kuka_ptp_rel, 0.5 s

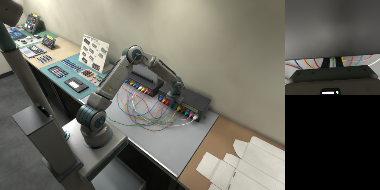R joints -5 54 -35 92 39 47 -46, 591 -177 52, 0 0 -100, -1 -100 0, 16. Torso joints 543. Base. Camera -180 -532 890, 58 49 -66, 64 -77 -1

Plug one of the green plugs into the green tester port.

PTP_REL {A1 0.82, A2 1.25, A3 0.41, A4 -3.07, A5 0.20, A6 1.32, A7 1.20}
GRIP(0.0)
